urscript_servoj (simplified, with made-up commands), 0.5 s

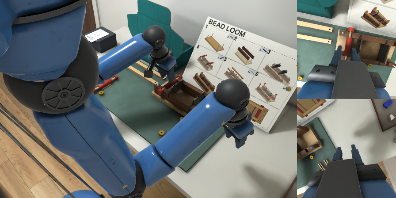R joints 18 6 120 0 -107 0, 485 -347 132, 31 -10 -94, -31 -95 0, 32. L joints -25 22 91 -9 -95 23, 592 11 107, 36 0 -93, 0 -100 0, 31. Torso joints 720. Base. Camera -16 -481 734, 51 51 -69, 70 -72 -1
right: servoj([0.3154, 0.0997, 2.0965, 0.0027, -1.8597, -0.0002])
right: rq_move(169)
left: servoj([-0.4414, 0.3910, 1.5923, -0.1550, -1.6508, 0.4042])
left: rq_move(170)
set_torso([0.720])
set_base([0.000, 0.000, 0.0000])

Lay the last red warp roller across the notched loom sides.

left: servoj([-0.3147, 0.1773, 1.9483, -0.1141, -1.7754, 0.2724])
left: rq_move(145)
set_base([0.000, 0.000, 0.0002])
